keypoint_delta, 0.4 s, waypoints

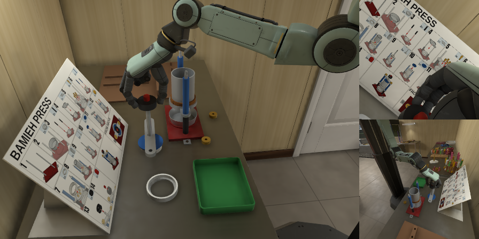R -98 443 674, 0 100 0, -99 0 -12, 52, tips 20 18 148, 31 90 150, 8 89 150, -13 51 68. Camera 1408, 0 61 79, 100 1 0

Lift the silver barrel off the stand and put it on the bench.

R504460500529501506468500496t500485500i500518500m500519499r500497511
